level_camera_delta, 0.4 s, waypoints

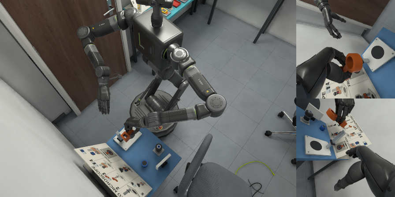R -288 1139 590, -11 94 -33, 17 -31 -94, 96, tips 15 -12 123, 21 106 124, 4 106 125, -13 107 122, -28 104 102. L -126 1096 399, -36 84 -41, 74 0 -67, 17, tips 16 -30 124, 24 -61 125, 7 -62 125, -10 -42 57, -22 -42 51. Base. Camera 2126, -2 87 49, 100 2 0

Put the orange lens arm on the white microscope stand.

R500500500t500500500r500500500 L451485529500501501486t502483495i498510497m499508496r500500500l501501501 B500500500
